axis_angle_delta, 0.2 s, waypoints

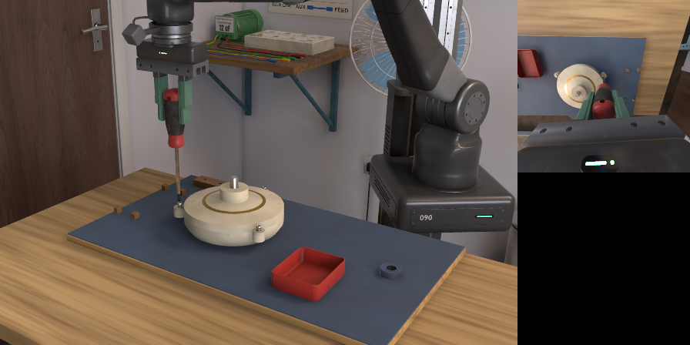R 368 -591 226, 0 0 -100, -52 -86 1, 31. Camera 1434 -517 529, -93 6 -36, 6 100 1

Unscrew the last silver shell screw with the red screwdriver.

position: 0.0 -0.1 -0.7; rotation: 0.05 0.02 -1.00 5.6; gripper: 2.2
